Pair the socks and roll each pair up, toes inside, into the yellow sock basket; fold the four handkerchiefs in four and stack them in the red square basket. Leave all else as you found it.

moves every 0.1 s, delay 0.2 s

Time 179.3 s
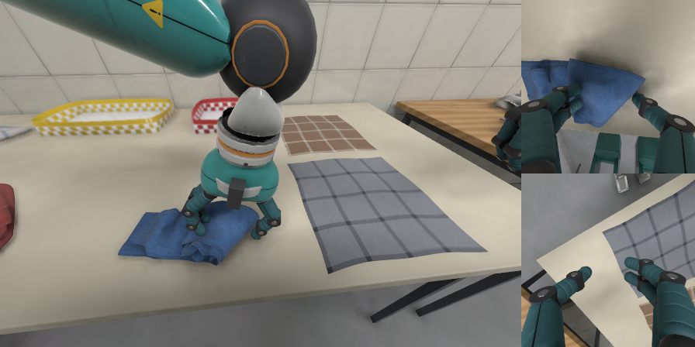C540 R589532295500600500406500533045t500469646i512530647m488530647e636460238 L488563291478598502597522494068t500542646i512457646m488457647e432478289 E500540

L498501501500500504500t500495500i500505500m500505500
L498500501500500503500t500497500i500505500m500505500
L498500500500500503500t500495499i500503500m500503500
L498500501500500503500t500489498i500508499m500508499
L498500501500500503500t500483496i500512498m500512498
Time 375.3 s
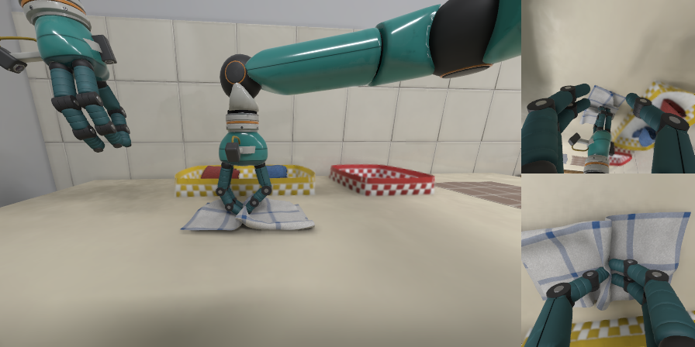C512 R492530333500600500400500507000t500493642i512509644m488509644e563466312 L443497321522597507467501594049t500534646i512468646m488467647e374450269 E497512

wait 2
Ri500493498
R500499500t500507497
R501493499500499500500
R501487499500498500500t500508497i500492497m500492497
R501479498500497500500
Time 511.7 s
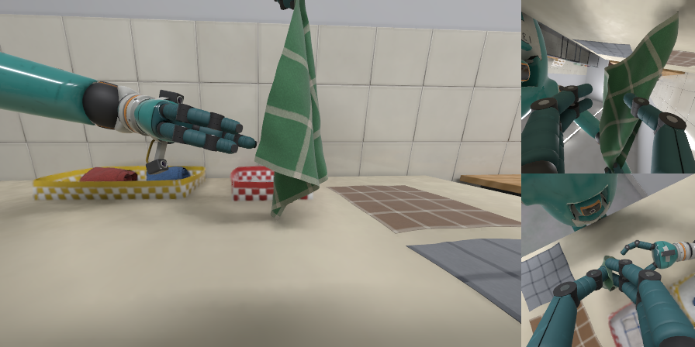C512 R510452315478582447408500538000t500495645i512504646m488504646e574422294 L490501308593522470528514595043t500530646i512471647m488470647e381472279 E497512

L511502497
L511502498500501500500e507498507
L511503498499502500500t500499500i500501500e507498507
L510503498m500501500e508501507
L509503498500501500500e506503505
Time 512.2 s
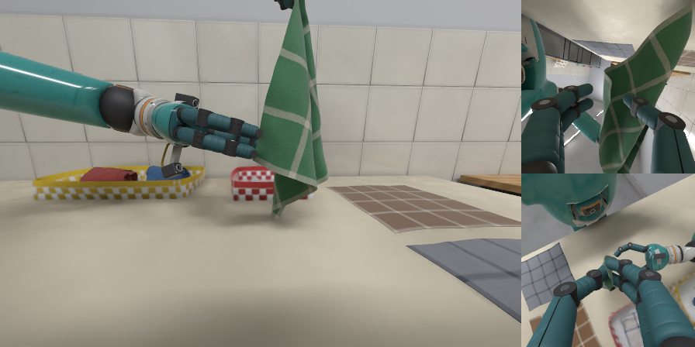C512 R510452315478582447407500538000t500495645i512504646m488504646e574422294 L496502307592522467530514594042t500530646i512471647m488471647e384473282 E497512

L507502498500501500500t500495499i500503499m500504499e505503504
R500500500 L506501499t500499500i500501500m500501500
hold
hold
L500500499
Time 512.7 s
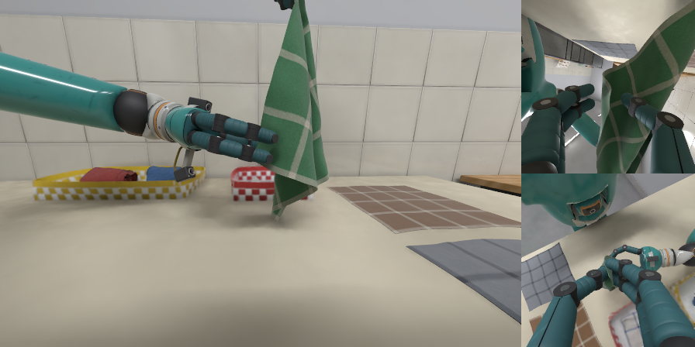C512 R510452315478582447408500538000t500495645i512504646m488504646e574422294 L500503306591522465532514594037t500527645i512473646m488474646e387474285 E497512

Lt500495500i500505500m500505500
hold
Lt500495500i500505500m500505500
Lt500495500i500505500m500505500
Lt500495500i500505500m500505500
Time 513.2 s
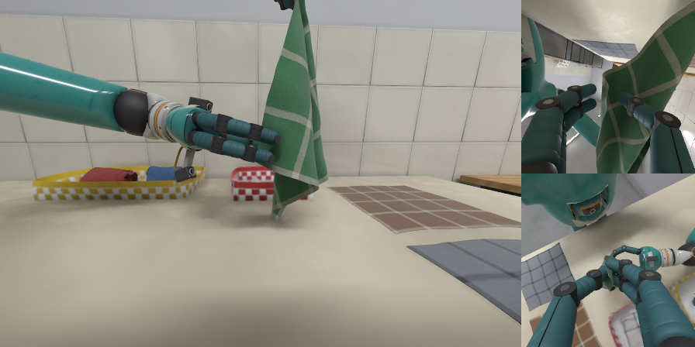C512 R510452315478582447408500538000t500495645i512504646m488504646e574422294 L501503306591522466532514594030t500524646i512477647m488477647e388474285 E497512

Lt500495500i500505500m500505500
Lt500495500i500505500m500505500
Lt500495500i500505500m500505500
Lt500495500i500505500m500505500
Lt500495500i500505500m500505500
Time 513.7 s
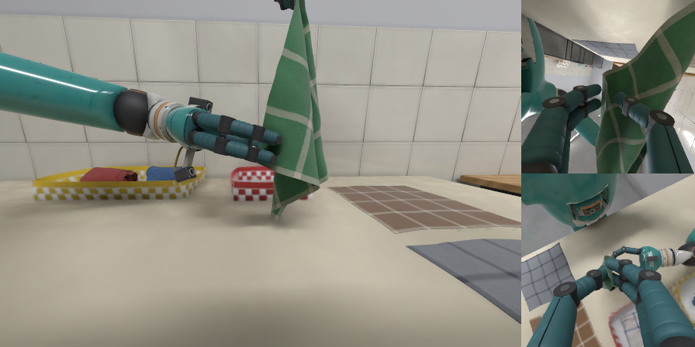C512 R510452315478582447408500538000t500495645i512504646m488504646e574422294 L500503306591522466532514594016t500517646i512483647m488484647e388474285 E497512

Lt500495500i500505500m500505500
Lt500495500i500505500m500505500
Lt500495500i500505500m500505500
Lt500495500i500505500m500505500
Lt500495500i500506500m500505500
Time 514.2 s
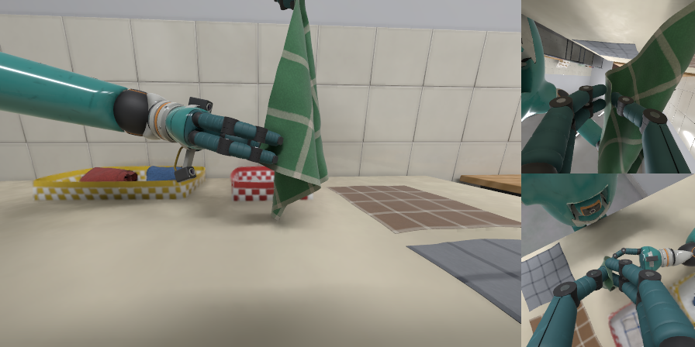C512 R510452315478582447408500538000t500495645i512504646m488504646e574422294 L500503306591522466532514594002t500509646i512490647m488491647e388474285 E497512

Lt500495500i500506500m500506500
Lt500495499i500507499m500506499
Lt500495498i500505498m500504498
Lt500489495i500509496m500508496
Lt500484492i500513494m500512494
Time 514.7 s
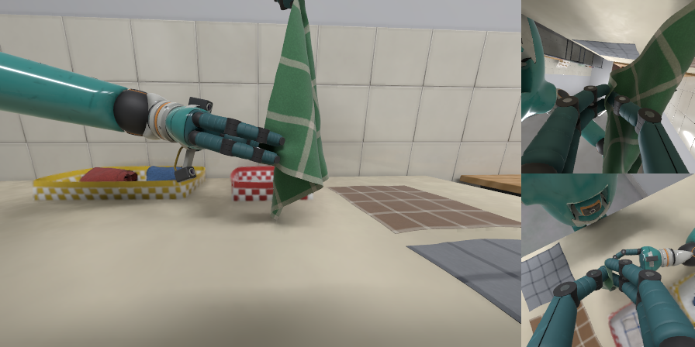C512 R510452315478582447408500538000t500495645i512504646m488504646e574422294 L501503306591522466532514594000t500506647i512494648m488495648e388474285 E497512

Lt500484492i500513494
hold
hold
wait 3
R503502498499505501500 L496496500502500504500
R507503497497510502500e522509499 L492492500504499509500
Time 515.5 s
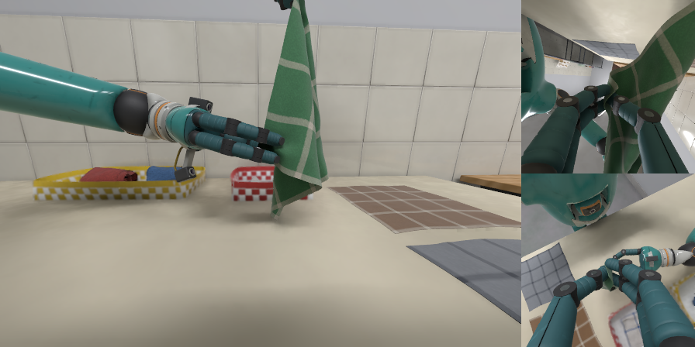C512 R510452315478582447408500538000t500495645i512504646m488504646e574422294 L501503306591522466532514594000t500505646i512495648m488496647e388474285 E497512

R509503496497512503500e527513499 L491490499505498511500
R509504496497511503500 L491491498505497510500
R508504496496511503500 L490490498505498510500
R507503496496512503500e525509494 L490490499505498510500
R508503496497512503500e526512494 L490490499505498510500
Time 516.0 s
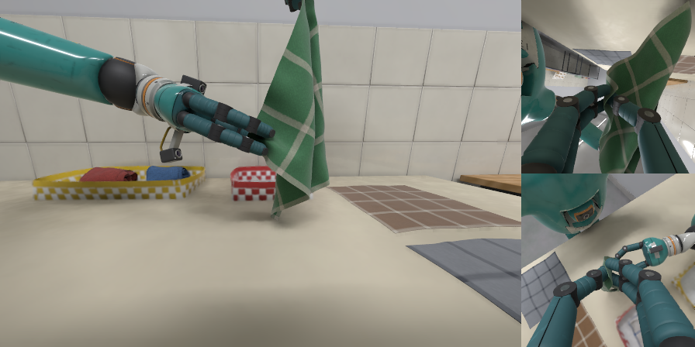C512 R513453313467579448414498552000t500495645i512504646m488504646e584426293 L497500306588537470527512595000t500505646i512495648m488496647e385463283 E497512

R509504496497512503500 L491490499505498510500
R508505496496512503500 L491491499504498510500
R508504496496511503500 L491491498504498510500
R508504496497511503500e523513490 L490491498505498511500
R508503496497512503500 L491490499505498511500
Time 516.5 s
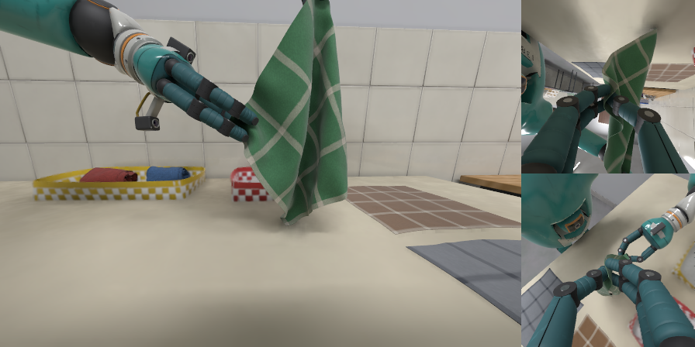C512 R519460315451573452428498569000t500495645i512504646m488504646e600435293 L494500310581555478522508597000t500504646i512495647m488496647e386455283 E497512

R508504496497512503500 L492490499505498510500
R508503495497511503500 L491491498504498510500
R508504495497511503500 L492491499504497510500
R507505496497512503500 L493490499504498510500
R506506496497511504500 L494489498503498510500
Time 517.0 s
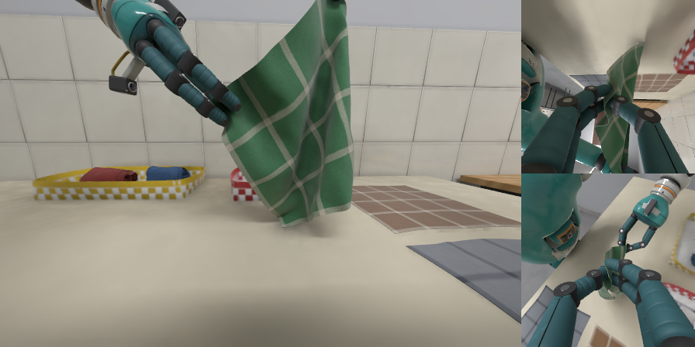C512 R521457309438567460444499583000t500495645i512504646m488504646e609435282 L486491305570570486517503599000t500504646i512495647m488496647e383440274 E497512

R506506495498509505500 L495490498502498510500
R505506495499508505500 L496490498501499510500
R505506495499508504500 L497490499501499511500
R504507495499509504500 L498489498501498511500
R504508495499509505500 L498489498501498510500
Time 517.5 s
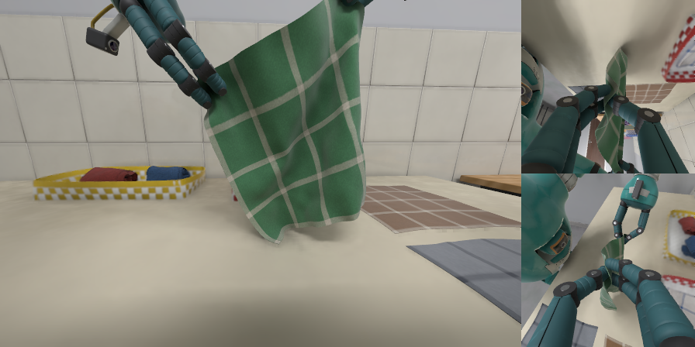C512 R524460307426560470461499592000t500495645i512504646m488504646e618439273 L483485304556582492513501599000t500504646i512496647m488496647e385432272 E497512

R504507494499509505500 L498489498501498510500
R505507494499508504500 L498490498501498510500
R504507495499508504500 L498490498501499510500
R504508495499509505500 L498490498501499510500
R504508494499509505500 L498489498501498510500e512492504
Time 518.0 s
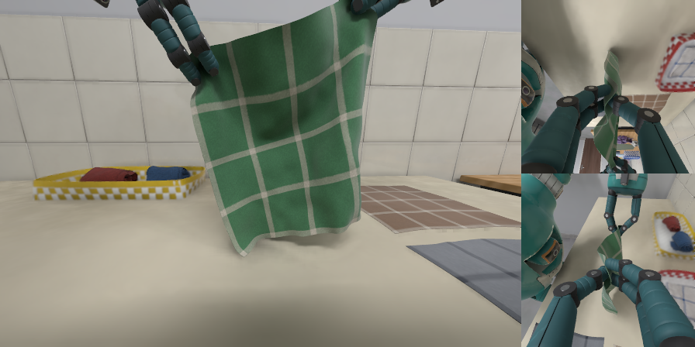C512 R526463304418554481477498597000t500495645i512504646m488504646e626442263 L481480303540592496509501600000t500504646i512496647m488496647e391425273 E497512

R504507494499509504500 L498489498500498510500e512493505
R504507495499509504500 L498490498500498510500e513494506
R504507495499508505500 L498490499501498510500e513496507
R504507494499508505500 L498490498501499510500e512499508
R503507495499508504500 L498490498501499509500e512499508
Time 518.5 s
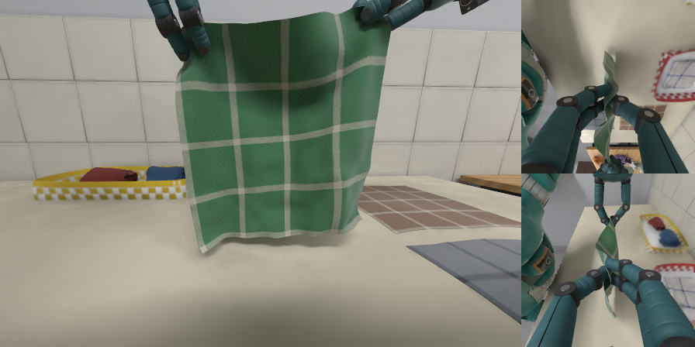C512 R528467302411546495493499600000t500495645i512504646m488504646e631444251 L480474302522597498506501600000t500504646i512496647m488496647e398420275 E497512

R502504497500505502500 L499494499501499506500e508499505
R501501499500502501500
hold
hold
hold
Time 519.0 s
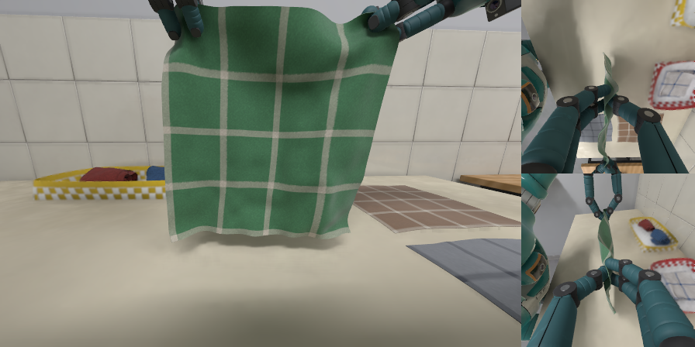C512 R529470300409541504504500600000t500495645i512504646m488504646e633446243 L479470302510599500504500600000t500504646i512496647m488496647e403419278 E497512

hold
hold
hold
hold
hold
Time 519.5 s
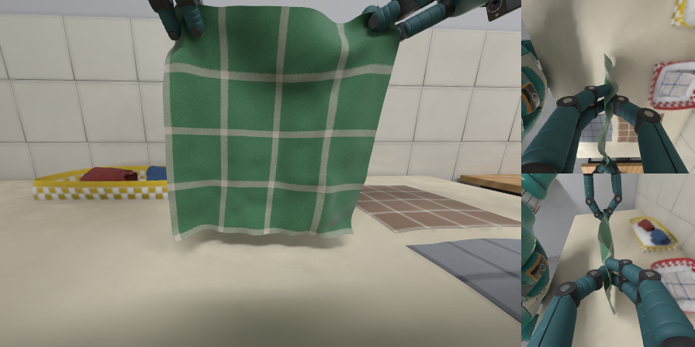C512 R529470300409541504504500600000t500495645i512504646m488504646e633446243 L479470302510599500504500600000t500504646i512496647m488496647e403419278 E497512

hold
hold
hold
hold
hold
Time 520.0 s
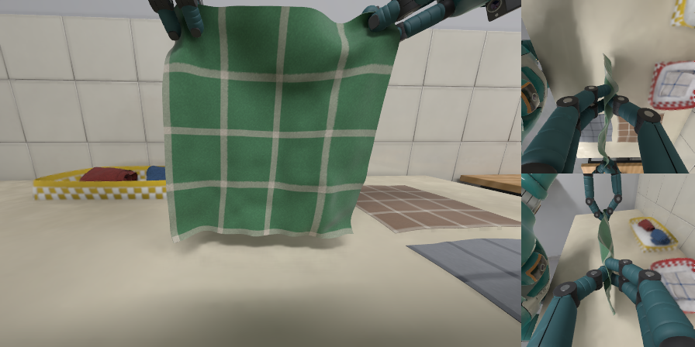C512 R529470300409541504504500600000t500495645i512504646m488504646e633446243 L479470302510599500504500600000t500504646i512496647m488496647e403419278 E497512

R501502500500502500500 L500502500
R502503500500503500500 L500505501
R501504500500504499500 L499506501
R500504501500504499500 L500506501
R500504501500504500500 L500506502
R501505502500504500500 L500507503
R501506504500504499500 L500507504
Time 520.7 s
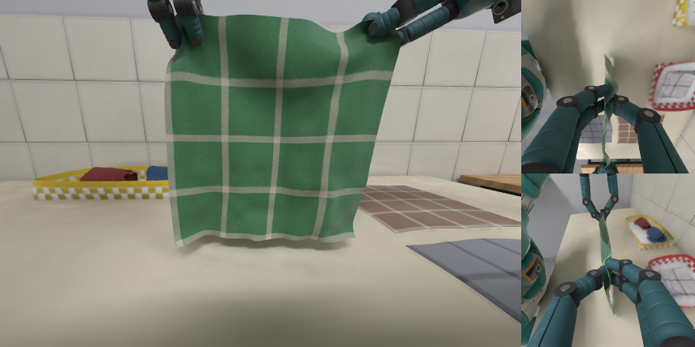C512 R529471300409541508509500600000t500495645i512504646m488504646e634446241 L478473302510599500504500600000t500504646i512496647m488496647e403420278 E497512

R500507506500504499500 L500507505
R500508507500503500500 L500508507
R500509507500503500500 L501509509
R500509508 L501509509
R500509509500502499500 L500509509
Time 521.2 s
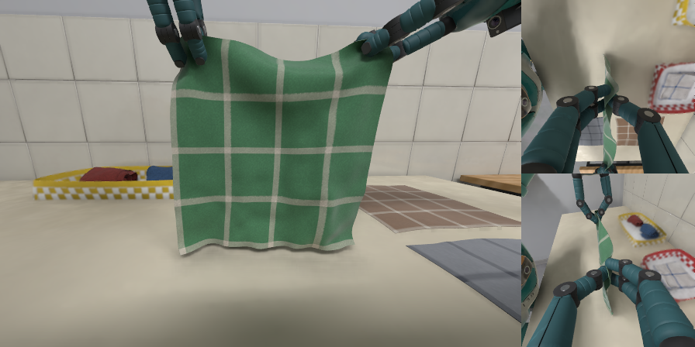C512 R529475303410542514516500599000t500495645i512504646m488504646e634446241 L478477304510599500504500600000t500504646i512496647m488496647e403422280 E497512

R501509509 L500509509
R500510509500501500500 L500510509
R500511509 L501510509
R501511510500501500500 L501511510
R501511510 L500511510
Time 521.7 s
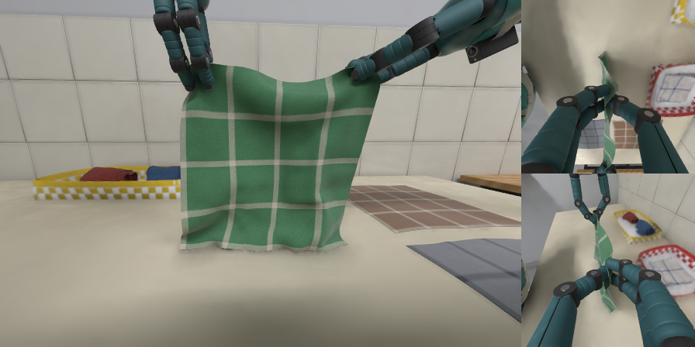C512 R530479307411542517519500598000t500495645i512504646m488504646e633446244 L479482309510599499504500600000t500504646i512496647m488496647e404425282 E497512

R500511509 L500511510
R500511509 L501510509
R500511509 L500510509
R501511510 L500511510
R501511510 L500511510
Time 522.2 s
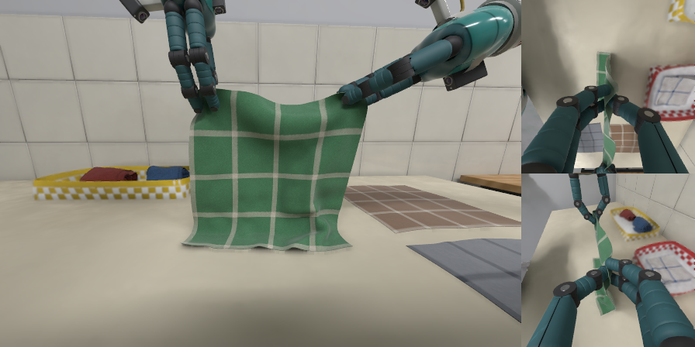C512 R530485313411542518520500598000t500495645i512504646m488504646e632447249 L479487314510599499504500600000t500504646i512496647m488496647e405428285 E497512

R500511509 L501511510
R500511509 L501510510
R500510509 L500511509
R501510510 L500511509e502503503
R500511509e498507509 L500510510e504502504
